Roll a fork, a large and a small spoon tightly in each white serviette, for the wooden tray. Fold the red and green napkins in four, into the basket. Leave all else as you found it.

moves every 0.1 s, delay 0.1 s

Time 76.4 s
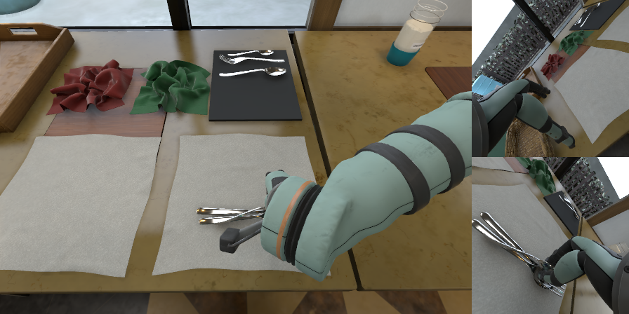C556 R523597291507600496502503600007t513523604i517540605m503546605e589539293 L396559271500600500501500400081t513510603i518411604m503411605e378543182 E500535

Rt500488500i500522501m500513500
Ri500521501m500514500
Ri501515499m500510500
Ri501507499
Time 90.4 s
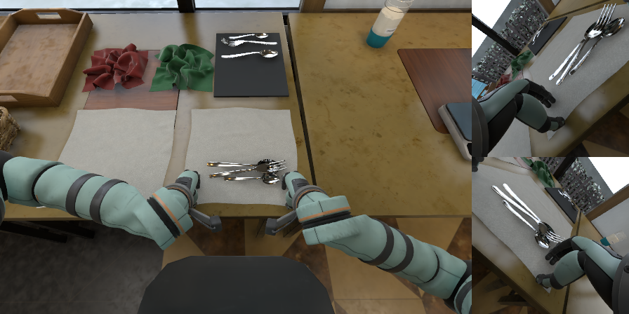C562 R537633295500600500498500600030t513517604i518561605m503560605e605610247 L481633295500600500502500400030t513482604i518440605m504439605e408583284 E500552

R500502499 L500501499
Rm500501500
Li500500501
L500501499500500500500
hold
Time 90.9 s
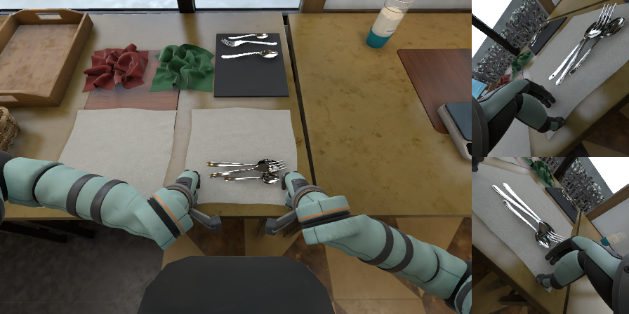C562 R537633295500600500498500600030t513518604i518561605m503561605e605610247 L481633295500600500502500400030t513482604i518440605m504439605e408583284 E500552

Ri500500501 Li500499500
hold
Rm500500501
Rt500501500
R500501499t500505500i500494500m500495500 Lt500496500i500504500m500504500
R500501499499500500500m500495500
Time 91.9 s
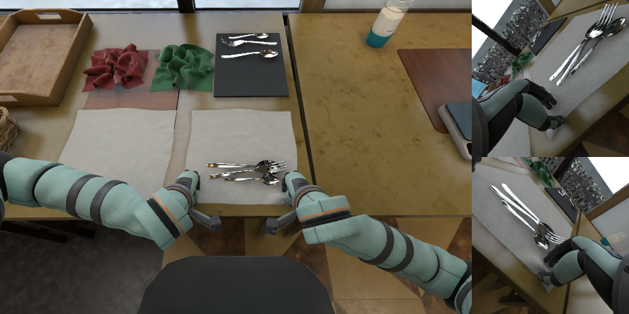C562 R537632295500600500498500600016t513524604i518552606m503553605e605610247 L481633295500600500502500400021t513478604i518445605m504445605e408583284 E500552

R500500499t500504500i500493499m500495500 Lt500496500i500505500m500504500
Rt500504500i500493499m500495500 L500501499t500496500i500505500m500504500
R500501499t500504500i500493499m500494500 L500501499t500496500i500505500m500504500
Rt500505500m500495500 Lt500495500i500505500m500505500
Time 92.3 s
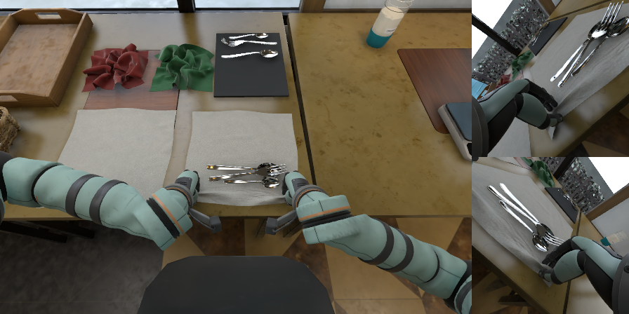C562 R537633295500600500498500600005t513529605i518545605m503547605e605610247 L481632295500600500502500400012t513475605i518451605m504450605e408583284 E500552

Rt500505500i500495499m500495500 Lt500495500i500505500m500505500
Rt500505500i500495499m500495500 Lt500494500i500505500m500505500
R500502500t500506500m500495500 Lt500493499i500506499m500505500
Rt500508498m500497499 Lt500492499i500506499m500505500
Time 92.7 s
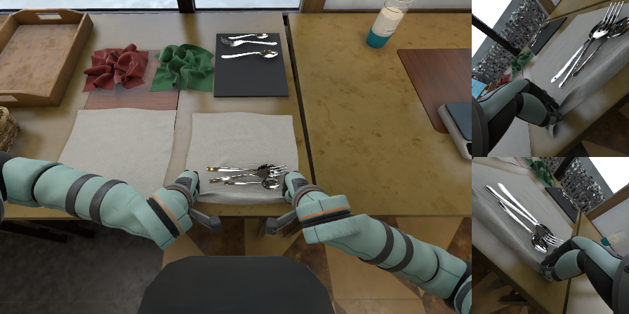C562 R537632295500600500498500600000t513530606i518543606m503542606e605610248 L481632295500600500502500400004t513473605i518456606m504456605e408583284 E500552

R500502499t502523491i498486494m501492496 Lt500492499i500505499m500505500
R500501499t504535482i496477488m501487493 Lt500493499i500504499m500505500
Rt505539477i497475485m501486491 Lt500492499
R501501500 Lt500492499
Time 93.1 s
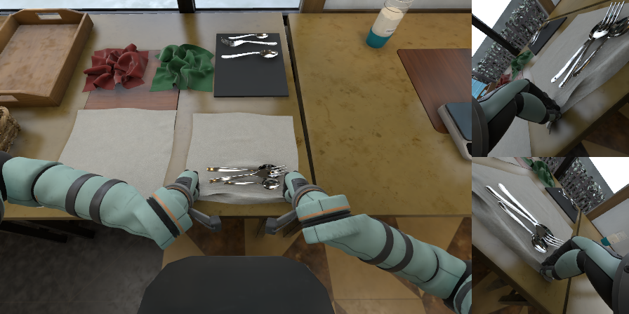C562 R537632295500600500498500600000t511532605i518539605m504541606e604611247 L481632295500600500502500400000t513470606i518461604m504460606e408583284 E500552

Rm501487492 L500501500t500491499
Ri497478487 Lt501488496i499505498m500504498
Rt507537478 Lt502474489i498513493m501509495
R500501500 Lt505463480i496521488m502513492
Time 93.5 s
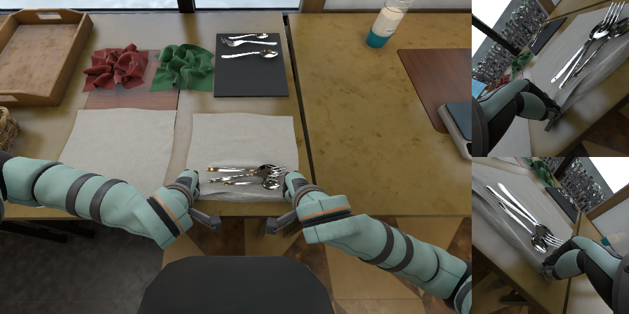C562 R537632295500600500498500600000t511532605i518539604m503541605e605610247 L481632295500600500502500400000t513468606i518462604m503461606e408583284 E500552

Rt507538478 Lt505461477i496522486m502514491
Lm503513492
Li496519487
Lt506463478
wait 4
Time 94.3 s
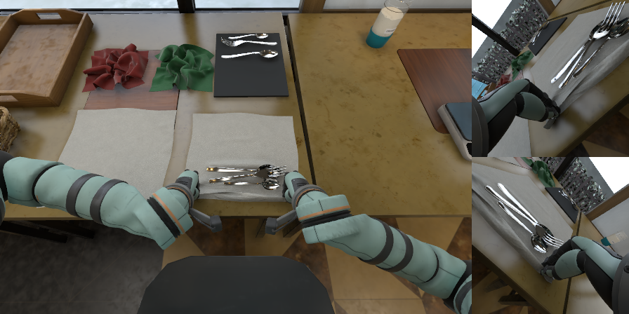C562 R537633295500600500498500600000t511532605i518539604m503541606e604611247 L482632295500600500502500400000t511464604i518465603m502460606e408583284 E500552

R501502499
hold
R500501500
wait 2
L500500499t506473482
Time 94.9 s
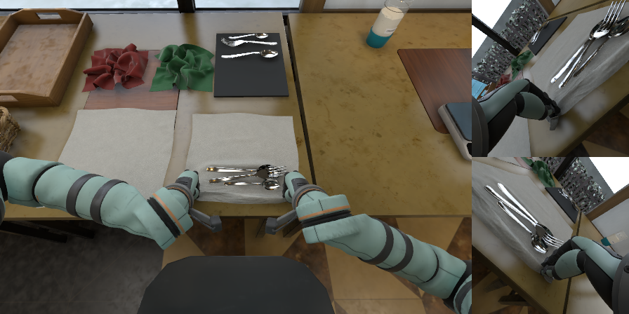C562 R537632295500600500498500600000t511532605i518539604m503541605e604611247 L481633295500600500502500400000t511455601i517466602m503464604e408583284 E500552

Lt506476484i497517489
L500500499
hold
Lm501506496
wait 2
R501499500 L500496500
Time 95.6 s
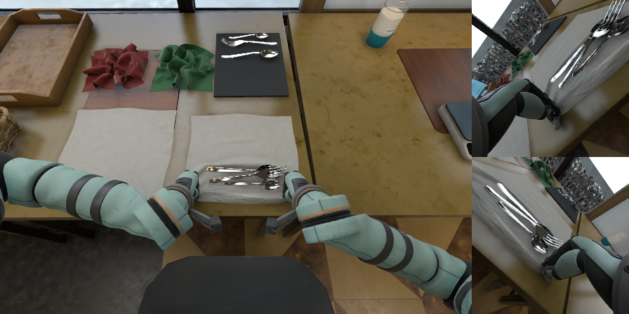C562 R537632295500600500498500600000t511532605i518539604m503541605e604611247 L481633295500600500502500400000t511454600i517466602m504469601e408583284 E500552

R501496500 L500494500
R500494500 L500492501
R500493500 L500492500i497518488
R500492500 L500492500
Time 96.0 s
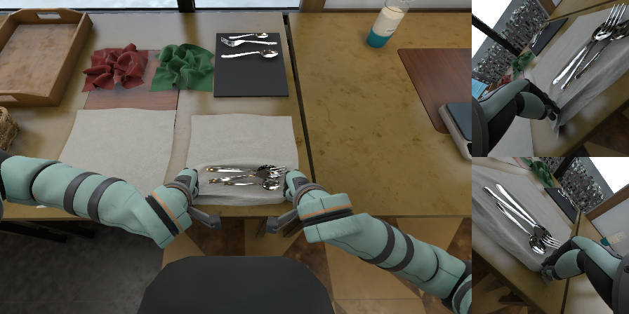C562 R537631295500600500498500600000t511532605i518539604m503541606e604611247 L481630295500600500502500400000t511454600i517466602m504469601e408582284 E500552

R500492500 L500492500
R500493501 L500492500
R500494500 L500493500t502510504i501493503m499490504
R500496499 L500495500t502510505m499489504
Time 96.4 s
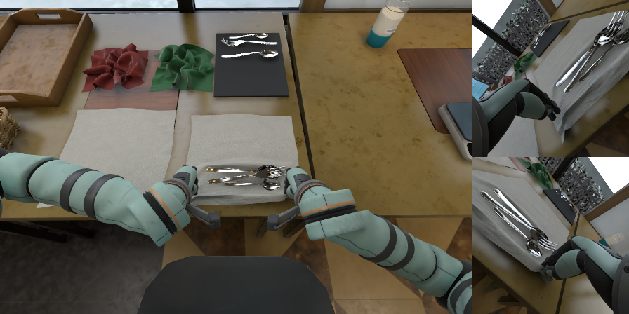C562 R537628296500600500498500600000t511532605i518539604m503541606e602612247 L481628295500600500502500400000t511454601i517464603m504469601e408581285 E500552

Lt501510505i501494501
Lt500508503i500498499
Lt500509503i501499500m498491505
hold
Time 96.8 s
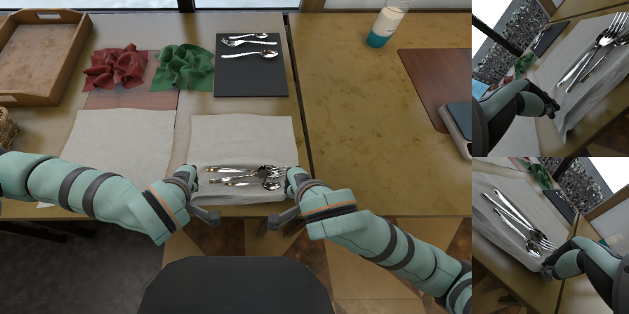C562 R537628295500600500498500600000t511532605i518539604m503541606e602612247 L481627296500600500502500400000t511455602i519459605m504466601e408581285 E500552

Lt499506502i501500500m498492504
Lt499507501i501500500
hold
Lm498493504
Lt498506501
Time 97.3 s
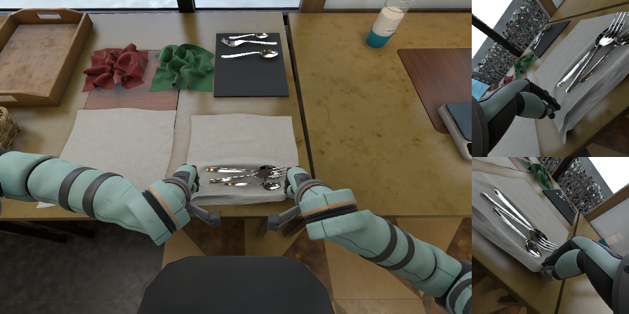C562 R537628295500600500498500600000t511532605i518539604m503541606e602612247 L481627296500600500502500400000t512455601i520460604m504466601e408581285 E500552

Rt506535481i497480488m502488493 Lt498506502i501499501
Rt505530485i497483491m502489494 L501499498t497514503i502494502m497488505
Rt504527488i498486493m502491495 L502499497t497524504i502483503m497478506
R500498499t504524490i498487494m501491496 L502499497t497527503i501477501m497473505
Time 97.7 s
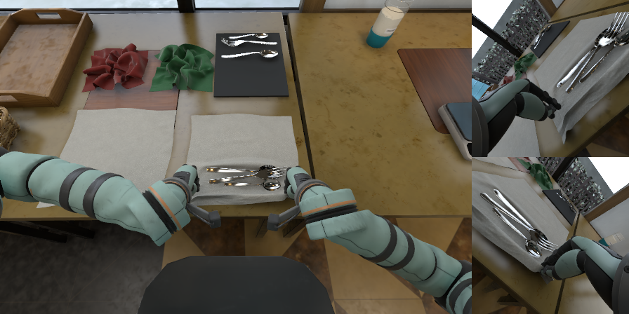C562 R537628295500600500498500600000t511532605i518539604m502541606e602612247 L482627295500600500502500400000t512460601i521456606m502459603e408582285 E500552

Rt504523491i498488494m502492496 L502499496t497526502i501481501
Rt504522492i498489495 Lt500513500i501489499m501489500
Rt504521492 L501498497i499495498
Ri498490495 L502498496i498498499
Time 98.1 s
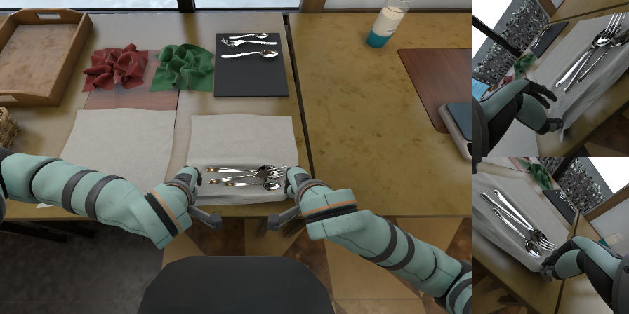C562 R537628295500600500498500600000t511531605i519539604m502541606e602612247 L482627294500600500502500400034t510484604i522437607m502438606e409582285 E500552

Rm502493497 L502499496t501501501m501499500
Rt503520493i497491496 L501499497501500501500t502500501i498500500
L501500497
L501502498500500500500
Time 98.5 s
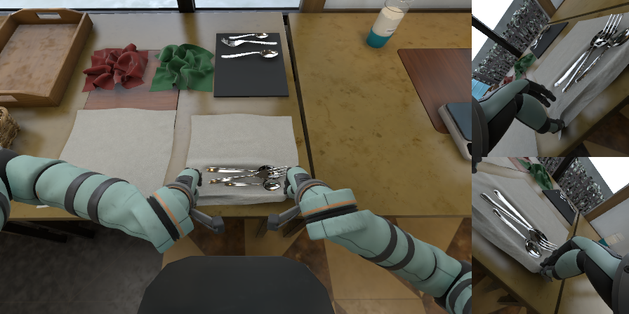C562 R537628295500600500498500600000t511531606i520538604m502540606e602612247 L483627293499600501502501400036t511485605i519436606m502437606e410584284 E500552

L500504499i499501500
L500505499m501500500
L500504499t501499500i499501500
L500504499
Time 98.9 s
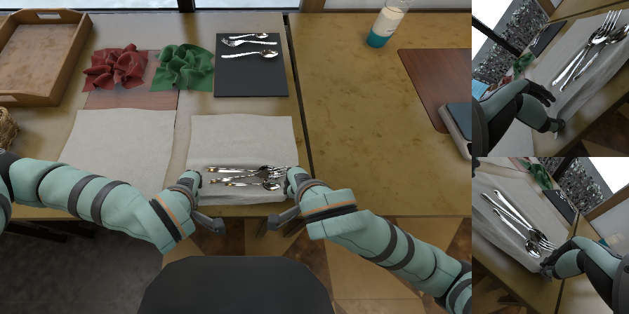C562 R537628295500600500498500600000t511531606i520538604m502540606e602612247 L483630293500600500502500400035t512485605i518437606m503437606e410585284 E500552

L500504499
L500504499
Ri497492497 L500504499
hold
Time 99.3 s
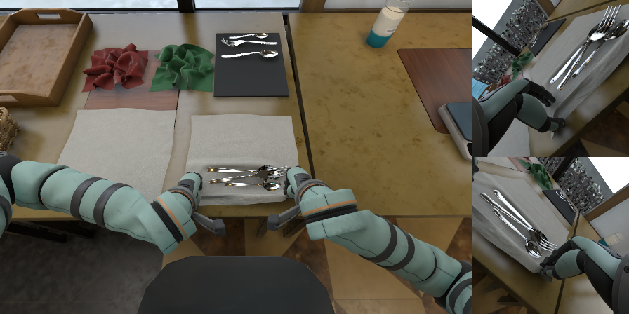C562 R537628295500600500498500600000t511531606i520538604m502540606e602612247 L483632293500600500502500400034t512484605i518438606m503437606e410585283 E500552

hold
Li500500499
hold
Lt500496500i500507500m500505500
L500500499t500494500i500505500m500506500
Li500505500m500506500
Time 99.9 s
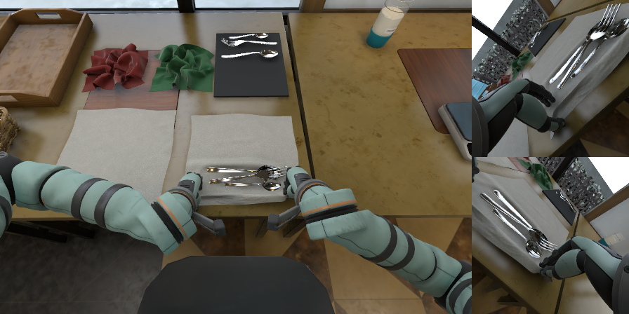C562 R537628296500600500498500600000t511531606i521537604m502540606e602612247 L483632293500600501502501400030t513482605i518441606m503439606e410586283 E500552

Lt500495500i500506500m500506500
Lt500494500m500506500
R500499500 Li500506500m500506500
L500501499t500494500i500506500m500506500
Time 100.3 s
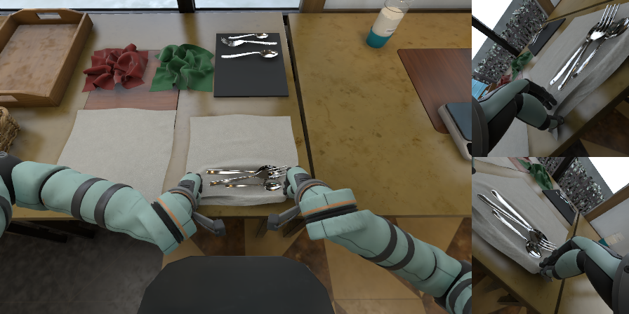C562 R537628296500600500498500600000t511531606i521537604m502540606e602612247 L483632293500600500502500400019t512478605i518447606m503447606e410585283 E500552

Lt500493500i500506500m500506500
Lt500492499i500506499m500506499
L500500500t501491499i500507500m500506500
Lt501490499i500506500m500506500
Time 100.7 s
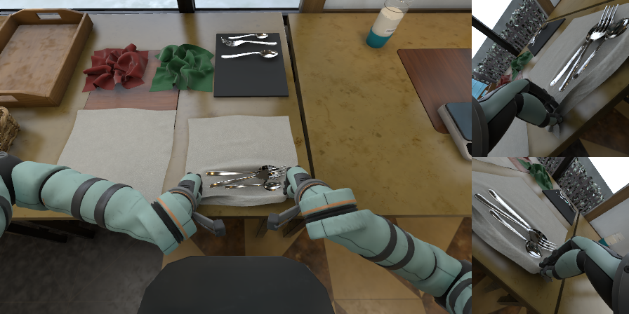C562 R537628296500600500498500600000t511531606i521537604m502540606e602612248 L483632293500600500502500400009t512475606i518454605m503454605e410586284 E500552

Li500505499m500505500
Lt500493499i500506498m500506499
Lt500491499
L500501499t501491498i499505499m500502499
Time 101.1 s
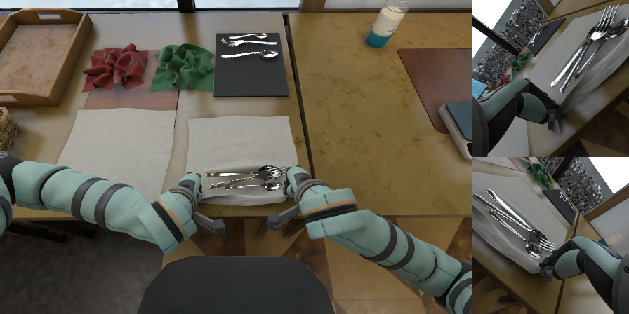C562 R537628296500600500498500600000t511531606i521537604m502540606e602612247 L483632293500600500502500400000t512470606i519459605m503459606e410586283 E500552

Lt501485496i498509497m501504498
L499501499t502480493i497512495m501507497
hold
hold
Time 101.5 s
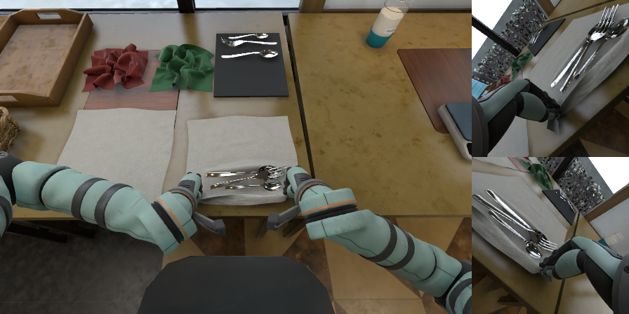C562 R537628296500600500498500600000t511531606i521537604m502540606e602612248 L483632293500600500502500400000t512469606i521460605m504459606e410586283 E500552

Lt502481493i495509496
hold
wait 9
R500498500 L499497501499500500500
R499497502499500499500 L499494502
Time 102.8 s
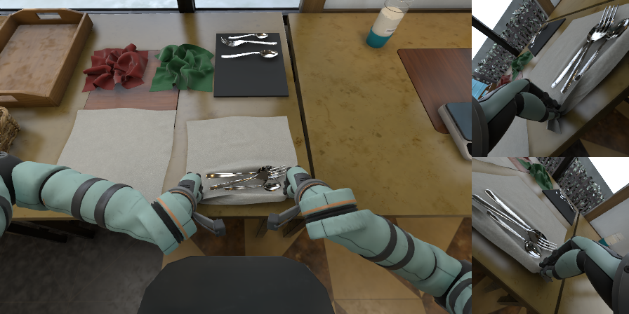C562 R537628296500600500498500600000t511531606i521537604m502540606e602612247 L483632293500600500502500400000t512468606i521462604m504459606e410585283 E500552

R499496502 L499492502499500500500
R500497501498500500500 L499492502498500500500
R500497501 L500492502498500500500
R499497502499500500500 L500492502
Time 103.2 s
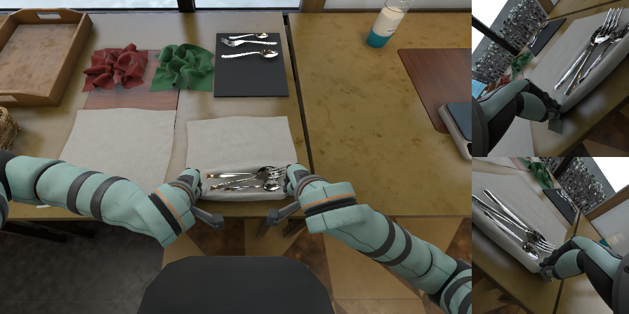C562 R537627297500600497498503600000t511531606i521537604m502540606e600613248 L483629295500600497502497400000t512468606i521462604m504459606e409583284 E500552

R500497502498500500500 L499492503498500500500
R500497501 L499492503
hold
L500497499
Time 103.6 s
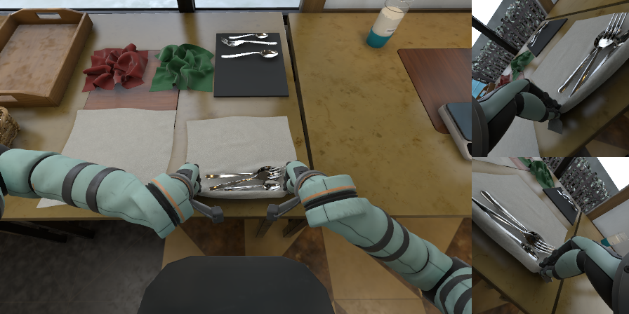C562 R537626298500600496498504600000t511531606i521537604m502540606e599613249 L482627296500600495502495400000t512468606i521462604m504459606e409581285 E500552

hold
hold
R500496503498501500500 L500496502498500500500
R500492505495500500500 L499493505495500500500
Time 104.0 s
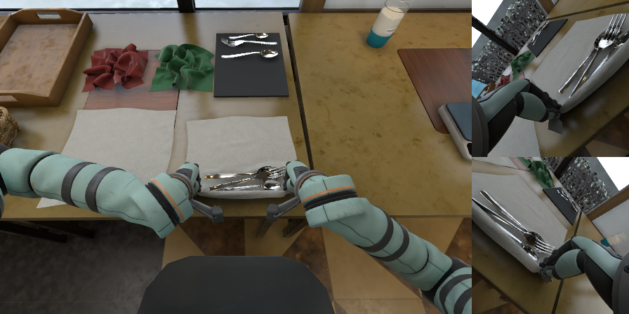C562 R537626298500600494499506600000t511531606i521537604m502540606e597614249 L482626296500600494502494400000t512468606i521462604m504459606e409580286 E500552

R500491506494500500500 L499491506495500500500
R500491506495500499500 L500490506495500500500
R500491505496500499500 L500491505495500499500
R500491505495500500500e485503508 L500491505495500500500
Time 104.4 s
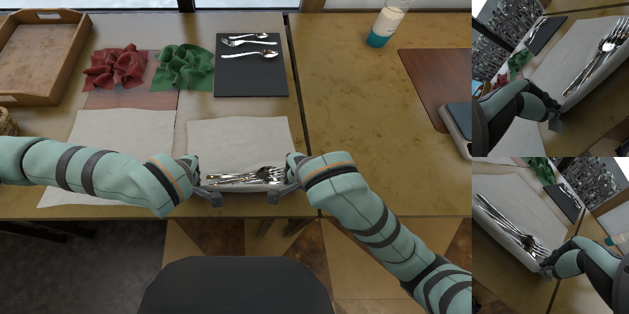C562 R537622301501599486499514599000t511531606i521537604m502540606e590616251 L482623299500599486502486401000t512468606i521462604m504459606e408575288 E500552

R500491505495500500500e487501511 L499491505495500500500
R500491505495500500500e492498514 L499491505495500500500
R499492505495500500500e504490522 L500492506495500500500
R500492505495500500500e516482529 L500493506494500500500
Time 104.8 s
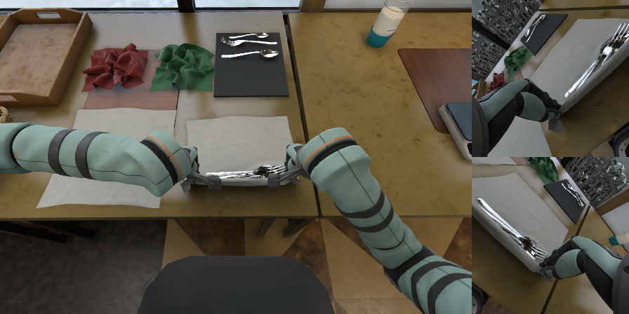C562 R536619303501598478498522598000t511531606i521537604m502540606e588614258 L482620301500598478502478402000t512468606i521462604m504459606e407571289 E500552

R501493505495500500500e518479529 L501493505494500500500
R500493505494500500500e515479527 L501493505495500500500
R500493505494500500500e512480524 L500493505495500500500m500507496
R500492504494500500500e510481521 L499493505494500500500
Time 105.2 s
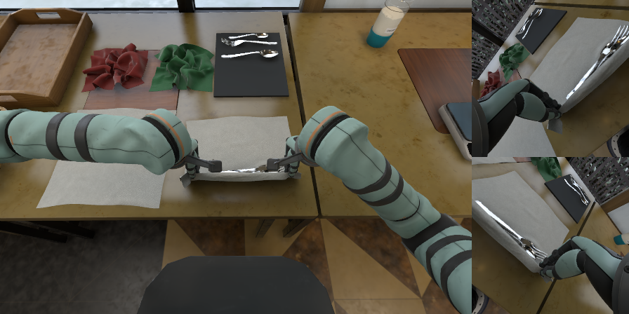C562 R536617305501595470499530595000t511531606i521537604m502540606e595605270 L482617304500595470502470405000t512468606i521462604m504459606e407568291 E500552

R500492504494500500500e508482519 L499493505494500500500
R500493504495500500500e506484516 L500493505495500500500
R500495503497500500500e503491508 L500495503497500500500
Re500498502
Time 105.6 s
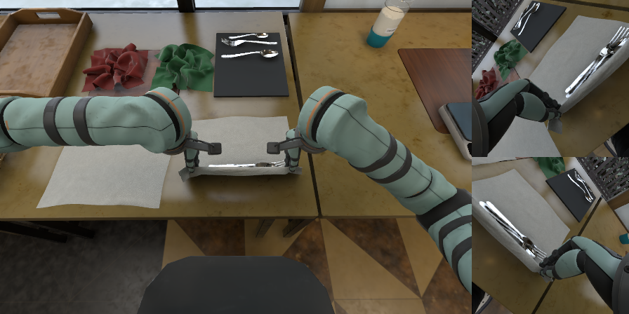C562 R536615307502593463499537593000t511531606i521537604m502540606e598598276 L482615306500593462502462407000t512468606i521462604m503459606e407566291 E500552

R500498499
R500499498
hold
hold
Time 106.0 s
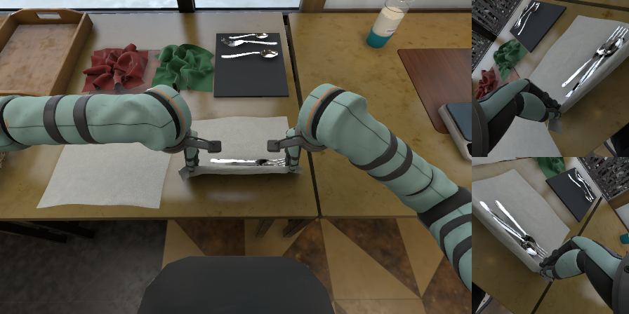C562 R537615307502593463499537593000t511531606i521537604m502540606e598598276 L482615306500593462502462407000t512468606i521462604m503459606e407566291 E500552

hold
hold
hold
Re508489507
Re518475514
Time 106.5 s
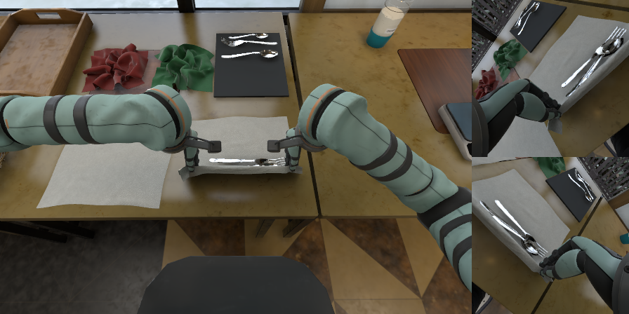C562 R536615307502593463499537593000t511531606i521537604m502540606e599596278 L482615306500593463502463407000t512468606i521462604m503459606e407566291 E500552

Re520467516
Re519462517
Re517459517
Re514457516
